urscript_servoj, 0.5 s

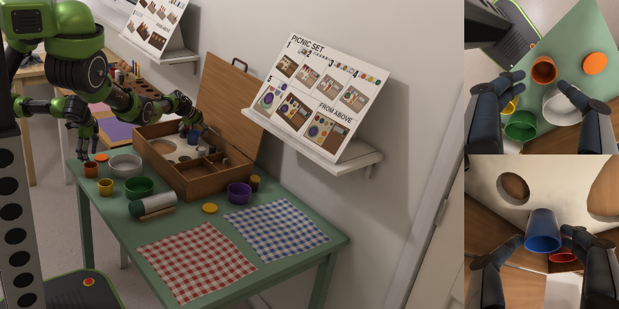R joints -40 46 34 -44 -48 -81, 684 228 74, 27 37 -89, -87 49 -6, 59, tips 0 -38 145, 12 37 147, -12 38 147. L joints -48 -43 143 -40 -100 -94, 209 187 99, 0 0 -100, 70 71 0, 50, tips 0 34 145, 12 -33 146, -12 -33 146. Torso joints 618. Base. Camera -219 -1369 1027, 50 71 -49, 84 -53 9
servoj([-0.6944, 0.8015, 0.5942, -0.7677, -0.8355, -1.4102]) # right
rq_move(136) # right
set_thumb([0.000, -0.038, 0.145]) # right
set_index([0.012, 0.037, 0.147]) # right
set_middle([-0.012, 0.038, 0.147]) # right
servoj([-0.8321, -0.7504, 2.4998, -0.7064, -1.7395, -1.6481]) # left
rq_move(155) # left
set_thumb([0.000, 0.034, 0.145]) # left
set_index([0.012, -0.033, 0.146]) # left
set_middle([-0.012, -0.033, 0.146]) # left
set_torso([0.618])
set_base([0.000, 0.000, 0.0000])

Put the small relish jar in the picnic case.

servoj([-0.6934, 0.7848, 0.6298, -0.7563, -0.8481, -1.4282]) # right
rq_move(128) # right
set_thumb([0.000, -0.040, 0.145]) # right
set_index([0.012, 0.040, 0.147]) # right
set_middle([-0.012, 0.039, 0.147]) # right
servoj([-0.8331, -0.7505, 2.4998, -0.7066, -1.7400, -1.6474]) # left
rq_move(154) # left
